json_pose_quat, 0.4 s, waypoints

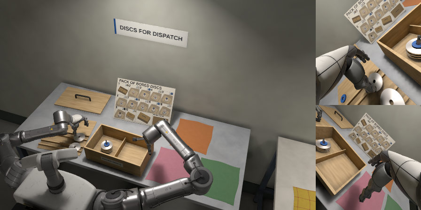R 575 -210 233, 0 0 -100, 95 30 0, 104, tips 9 -10 133, 25 112 135, 6 113 135, -11 113 131. L 633 286 113, 3 -1 -100, -98 18 -3, 87, tips 10 1 134, 25 -102 136, 7 -103 135, -11 -43 71. Base. Camera -433 -581 1539, 70 23 -68, 33 -95 2
{"right": {"position": [0.575, -0.210, 0.233], "rotation": [0.000, 0.592, 0.806, 0.000], "gripper": 0.104, "thumb": [0.009, -0.010, 0.133], "index": [0.025, 0.112, 0.135], "middle": [0.006, 0.113, 0.135], "ring": [-0.011, 0.113, 0.131]}, "left": {"position": [0.633, 0.286, 0.113], "rotation": [0.008, -0.641, 0.767, -0.012], "gripper": 0.087, "thumb": [0.010, 0.001, 0.134], "index": [0.025, -0.102, 0.136], "middle": [0.007, -0.103, 0.135], "ring": [-0.011, -0.043, 0.071]}, "base": [0.000, 0.000, 0.000]}

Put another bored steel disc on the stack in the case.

{"right": {"position": [0.575, -0.209, 0.233], "rotation": [0.001, 0.592, 0.806, -0.001], "middle": [0.007, 0.113, 0.135]}, "left": {"position": [0.636, 0.316, 0.055], "rotation": [0.011, -0.625, 0.781, -0.013], "gripper": 0.086, "thumb": [0.011, 0.000, 0.134], "index": [0.026, -0.102, 0.136], "middle": [0.007, -0.102, 0.135], "ring": [-0.011, -0.043, 0.072]}}
